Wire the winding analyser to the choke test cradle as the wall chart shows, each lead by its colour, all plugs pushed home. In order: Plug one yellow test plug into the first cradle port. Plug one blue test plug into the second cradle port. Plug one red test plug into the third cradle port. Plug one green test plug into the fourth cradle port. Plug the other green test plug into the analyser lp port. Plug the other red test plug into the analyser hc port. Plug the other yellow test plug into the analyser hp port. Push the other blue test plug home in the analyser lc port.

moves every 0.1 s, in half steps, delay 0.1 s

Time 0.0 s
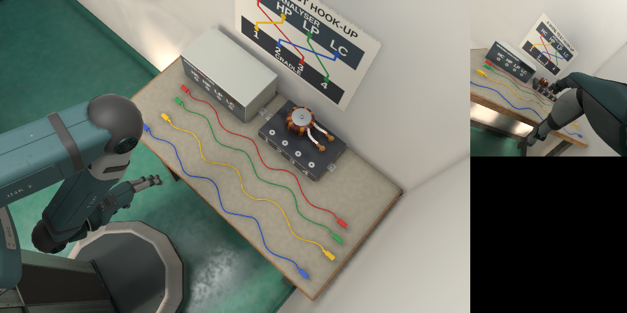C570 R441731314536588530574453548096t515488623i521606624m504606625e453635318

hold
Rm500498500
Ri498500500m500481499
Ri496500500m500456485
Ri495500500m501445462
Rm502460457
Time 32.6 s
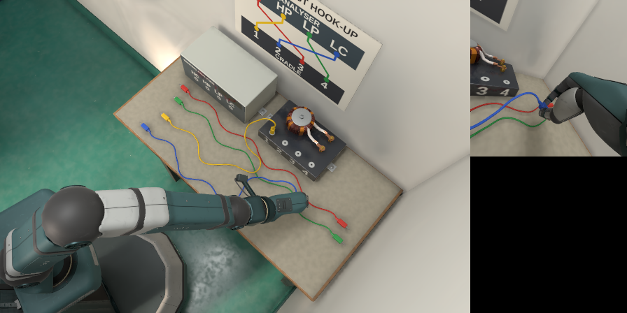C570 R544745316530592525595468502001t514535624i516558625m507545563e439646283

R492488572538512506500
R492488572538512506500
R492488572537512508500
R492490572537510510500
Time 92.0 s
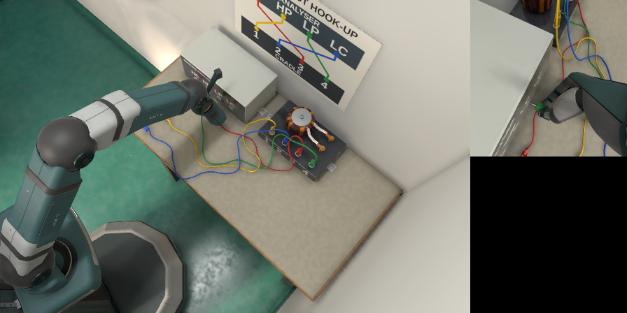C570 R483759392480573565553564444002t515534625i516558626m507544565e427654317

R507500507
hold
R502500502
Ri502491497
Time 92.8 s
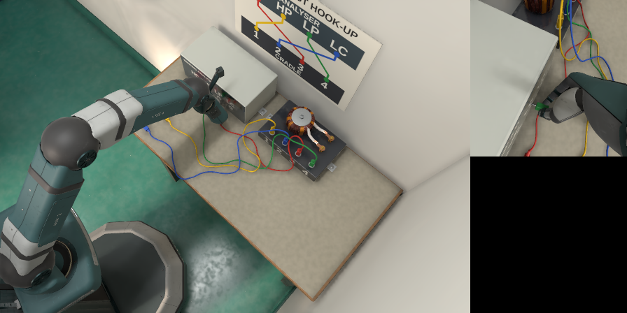C570 R484759393480573565553564444002t515535625i516558626m507545565e428654317

Rt502514496i502486495
Rm500500499
hold
R502498502502500498500
R500498502502498498500
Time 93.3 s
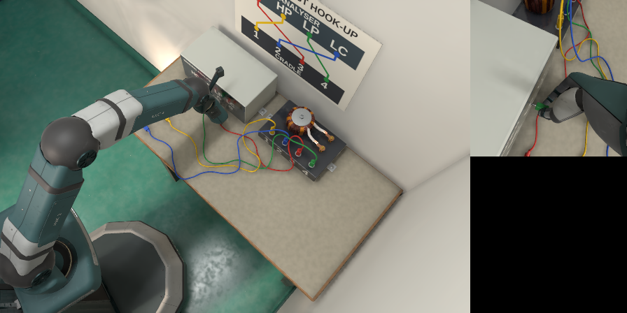C570 R484758393481573566553564445001t515535625i516558626m507545563e428654317

R500500502
R500500504502498498500
hold
R500498502502498498500
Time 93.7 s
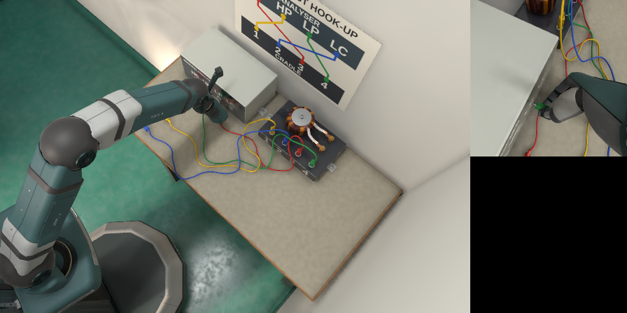C570 R484758394481572566555564446001t515535625i516558626m507545563e427654317

R502500502502498498500
R502500504502498498500
R500498504502498498500
R500498504502498498500
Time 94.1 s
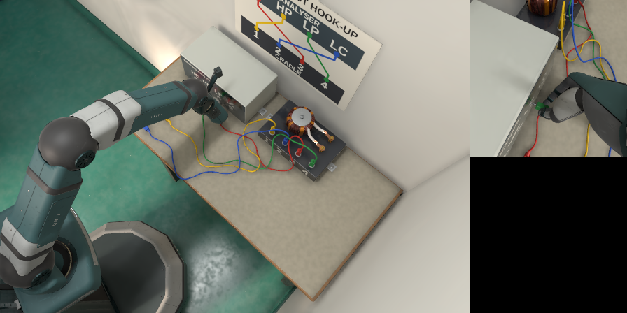C570 R484758394481572567556564447001t515535625i516558626m507545563e427654317

R502498504502498498500
R503498506
R505498509
hold
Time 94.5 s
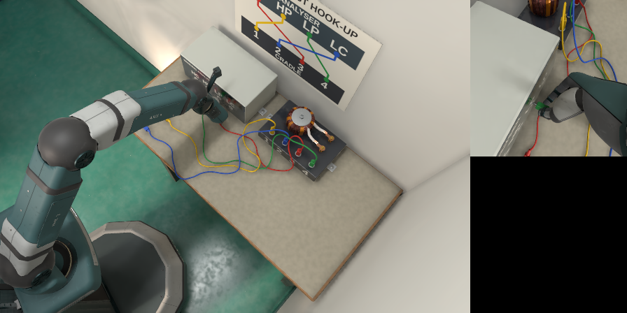C570 R484758394481572567557564448001t516535625i516558626m507545563e427654317

hold
R502498504
hold
hold
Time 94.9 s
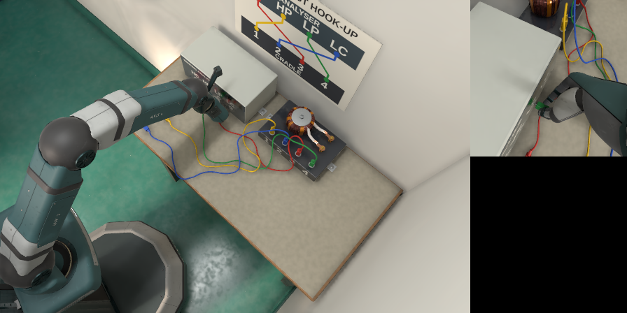C570 R484758395481572567557564448001t516535625i516558626m507545563e427654317

Rt501516495i503482493
Rt502526489i505473487m500500501
R501498506500498500500t504531486i507468483
R503498508498498500500i507468482
R503498508498496502500t503531485i507467482m500500499
R505498511498496502500
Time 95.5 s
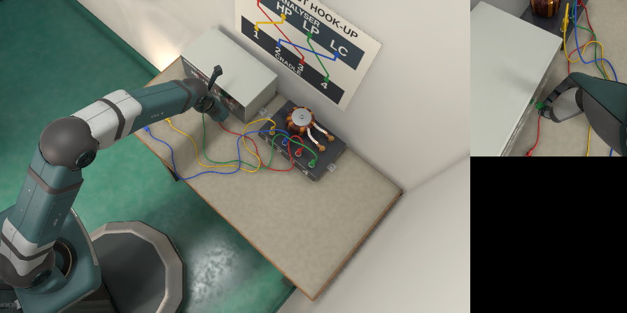C570 R484758395479573565557563448000t516536625i516557626m507545564e428655317

R505496511498496502500
R505496513
R504496515498498500500
R506496515
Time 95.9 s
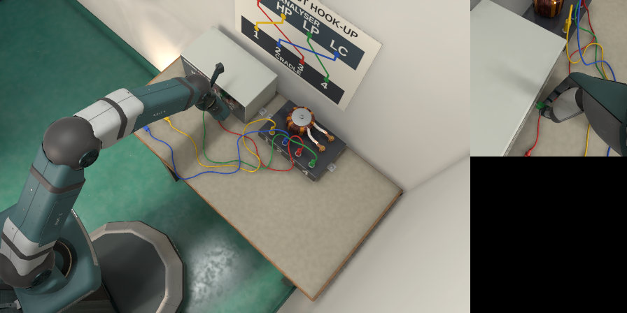C570 R485758395477574564557563447000t515537624i516558626m507545563e428656318

R508496517500498500500
R508496519
R508496521502498498500t507529487
R508494521t507531486i507466483
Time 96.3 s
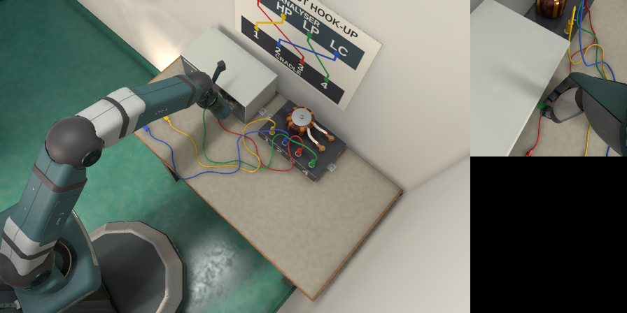C570 R485758396476574562557563447000t512538624i516559626m507545563e429657319

R508494519
R506496517
R503498510
R501500506
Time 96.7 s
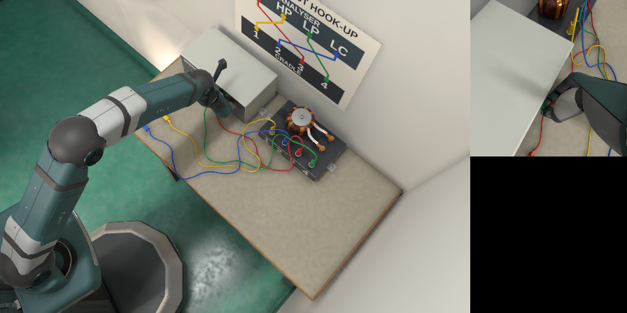C570 R486757397476574562557563447000t511539623i515560627m507545563e429658319

R498500502
R496502498
hold
R498502500500500500500
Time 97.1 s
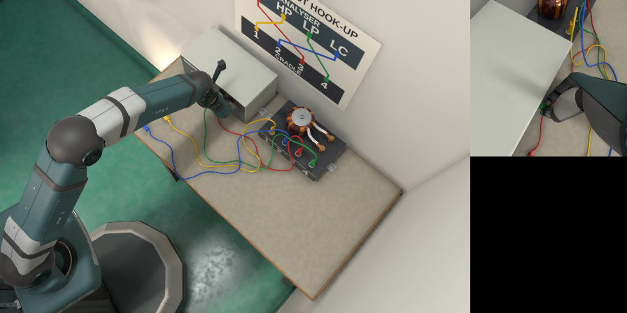C570 R486758397477574563558563448000t513538624i516559626m507545563e429657319

Rt505527487i506468484
Rt506530485i507466482
Rt504521491i504475489
Rt501508498i501491498
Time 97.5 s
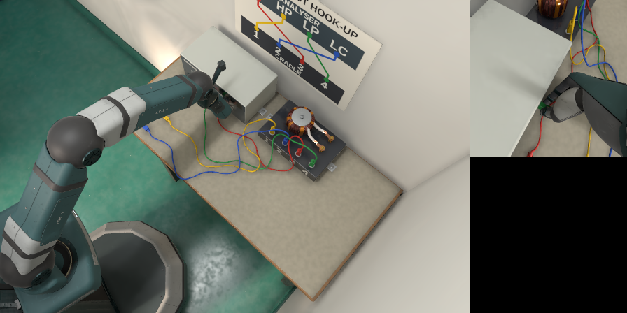C570 R486758397477574563558563448000t513538624i517559626m507545563e429657319

Rt500499500i499501500
Rt500497500i499503500
Rt500496499i499505499
Rt502491500i499507499m500499505
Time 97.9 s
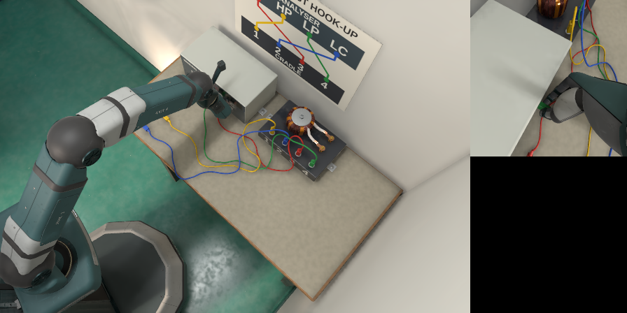C570 R486758397477574563558563448003t513535624i516562627m507545563e429657319

Rt502493500i499505499m500499504
Ri500501499m500499507
R500498498t501499500m500500504
R501488490500502500500m500501504
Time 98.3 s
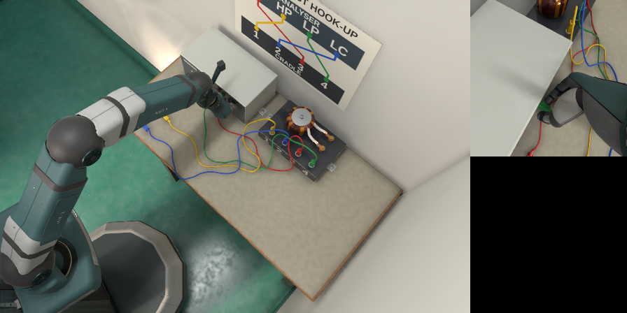C570 R485758397477574563558563448012t514528624i515567625m507544569e429657319

R502478480m500500502
R495470471500502500500m499500502
R488466468500502500500m499500502
R485468472m500500502
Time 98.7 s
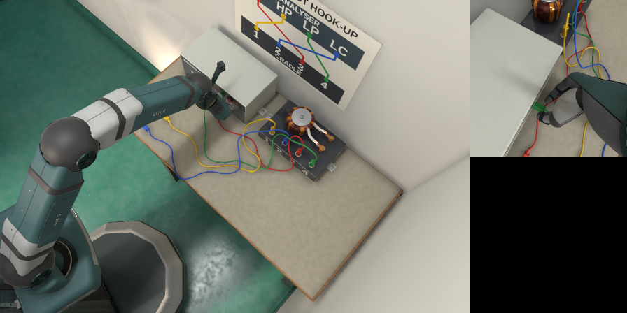C570 R485753392478574563557563447012t515528624i516566625m506544572e426651314

R488476479m500500502
R493488487
hold
hold
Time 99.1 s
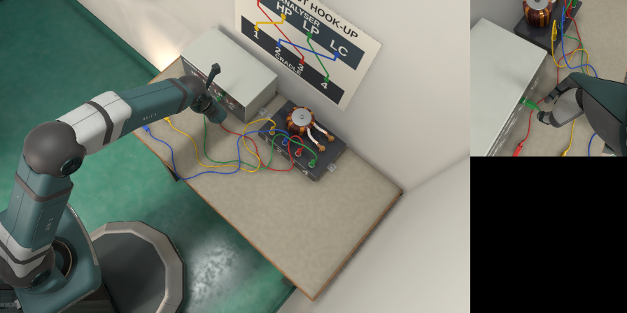C570 R483749388478574563557563447012t515528624i516566625m506544574e424648311

hold
hold
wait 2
R495494507503488494500t500499500
R488490515503476490500
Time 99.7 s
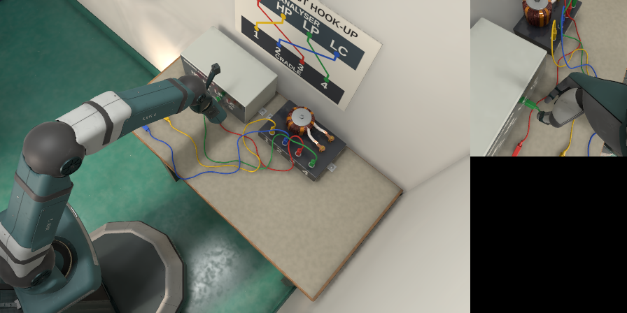C570 R482749389477574563560562449012t515528624i516566625m506544574e424648311

R484488516504470486500
R482490516504470486500
R480490516504468484500
R480490518504466484500
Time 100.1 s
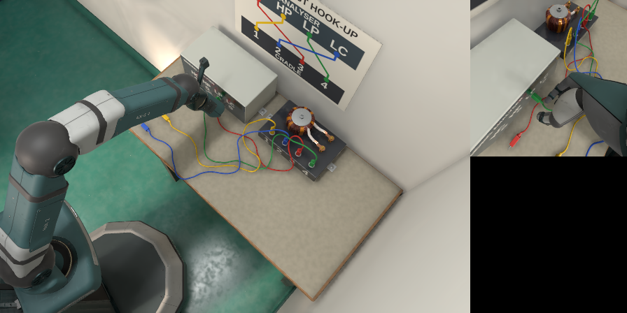C570 R478746393470576558577555468013t515527624i516566625m506544574e421646311

R480492518502466482500
R480494520502468482500
R480496520502468482500
R480498518502468482500
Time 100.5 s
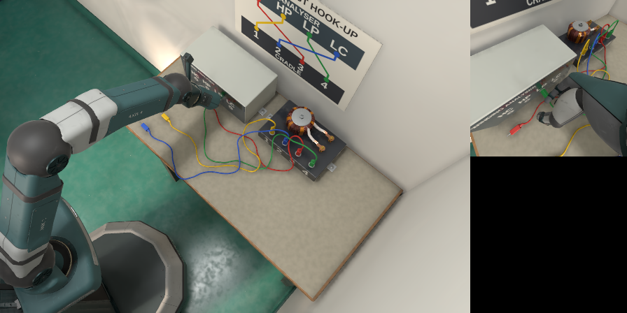C570 R474745396467579552588546487013t515527624i516566625m506544574e419645311

R480498518502468480500
R478500518502468480500
R478504520502470480500
R478508520500470480500
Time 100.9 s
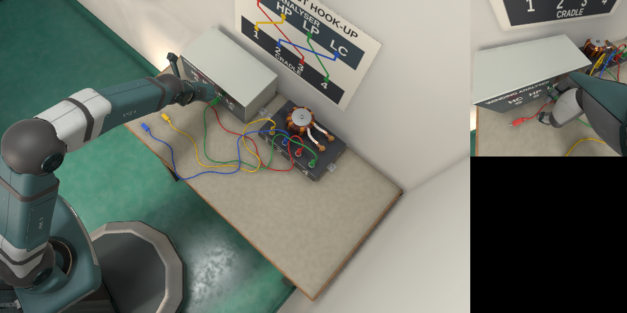C570 R470746400468583545595531512013t515527624i516566625m506544574e417644311

R478512518500470480500
R478514518501470478500
R478518520501470478500
R478520520501470478500
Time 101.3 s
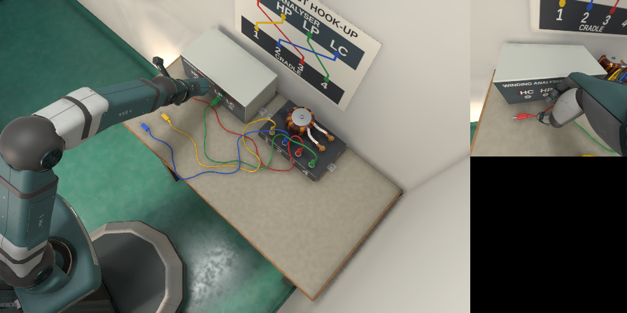C570 R466749403471588539594517531013t515527624i516566625m506544574e416645313

R478522518501472478500
R478524518501472478500
R480522516500476480500
R482518514500480484500
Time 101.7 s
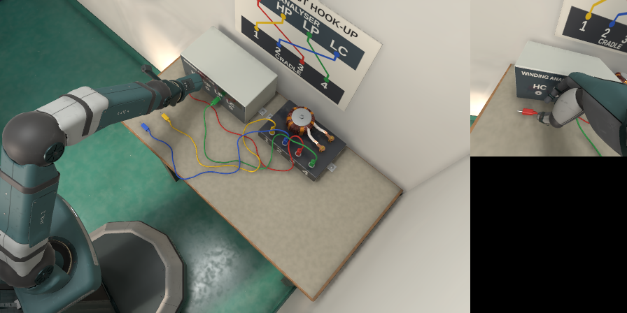C570 R462754407479592533586502550013t515527624i516566625m506544574e416647316

R487514511502484486500
R489512507501488490500
R494506503
hold
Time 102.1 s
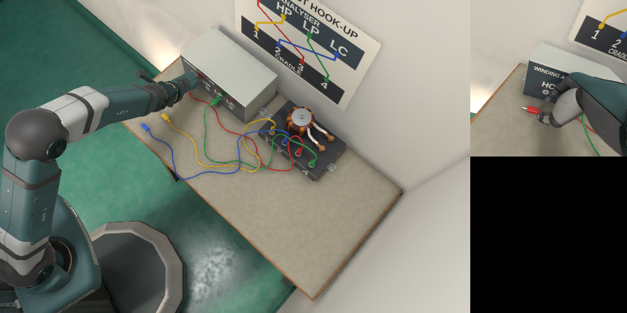C570 R460756408482593532582497556013t515527624i516566625m506544574e415648318

R500500500500500500500
R500500500
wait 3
R501516508
R500532516500498500500
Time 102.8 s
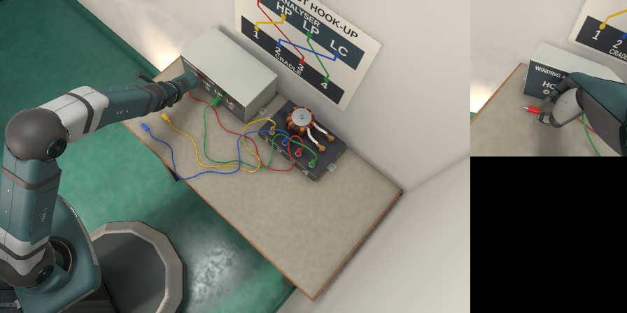C570 R460757408482593532582497557013t515527624i516566625m506544574e416649319

R500540518
R498534516
R497530510
R497524508500498500500
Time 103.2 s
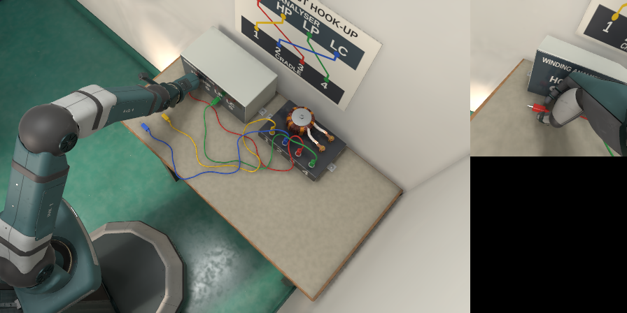C570 R459765412481593531582497557013t515527624i516566625m506544574e418654324

R497512506
R498504502
hold
hold
Rt501500501
Rt502500501
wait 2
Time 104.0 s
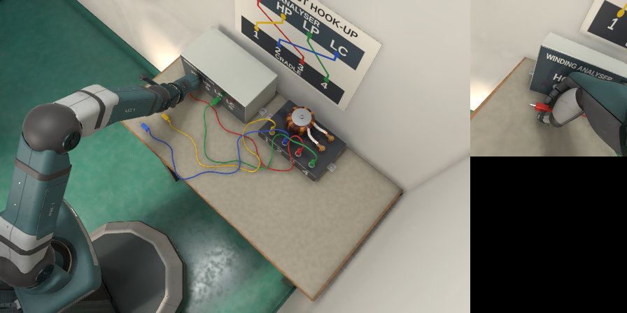C570 R459766412481593531581497558012t515528625i516566625m506544574e418655324

R500504500t502505500i500497500
R500502500t501505500
Rt501506500i500496500
Rt500505500i500496501
Rt500505499i500496500
